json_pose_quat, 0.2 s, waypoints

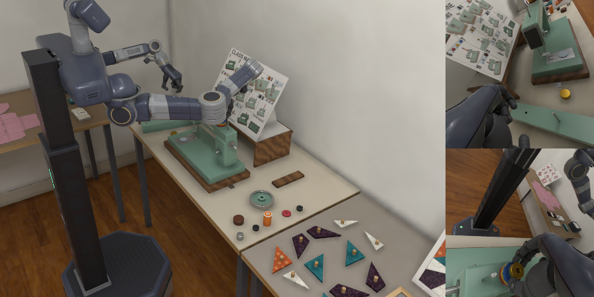R 494 -183 1046, -1 1 -100, -79 61 1, 24, tips 15 27 124, 24 66 126, 6 66 125, -10 40 66, -22 39 59. L 504 299 949, -9 -5 -99, -50 87 0, 29, tips 16 -16 107, 16 -78 108, 6 -43 74, -10 -40 66, -21 -39 59. Base. Camera -303 -1429 1879, 45 70 -56, 84 -54 1
{"right": {"position": [0.494, -0.183, 1.046], "rotation": [0.001, 0.441, -0.898, -0.007], "gripper": 0.024, "thumb": [0.015, 0.027, 0.124], "index": [0.024, 0.066, 0.126], "middle": [0.006, 0.066, 0.125], "ring": [-0.010, 0.040, 0.066], "little": [-0.022, 0.039, 0.059]}, "left": {"position": [0.504, 0.299, 0.949], "rotation": [0.050, 0.258, -0.965, 0.013], "gripper": 0.029, "thumb": [0.016, -0.016, 0.107], "index": [0.016, -0.078, 0.108], "middle": [0.006, -0.043, 0.074], "ring": [-0.010, -0.040, 0.066], "little": [-0.021, -0.039, 0.059]}, "base": [0.000, 0.000, 0.000]}

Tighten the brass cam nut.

{"right": {"position": [0.494, -0.185, 1.047], "rotation": [0.002, 0.385, -0.923, -0.001], "gripper": 0.015, "thumb": [0.016, 0.036, 0.121], "index": [0.023, 0.062, 0.124], "middle": [0.006, 0.063, 0.123], "ring": [-0.010, 0.040, 0.063], "little": [-0.021, 0.039, 0.057]}, "left": {"gripper": 0.028, "thumb": [0.015, -0.017, 0.107], "index": [0.015, -0.078, 0.108], "middle": [0.006, -0.044, 0.073], "little": [-0.022, -0.039, 0.059]}, "base": [0.000, -0.001, 0.000]}
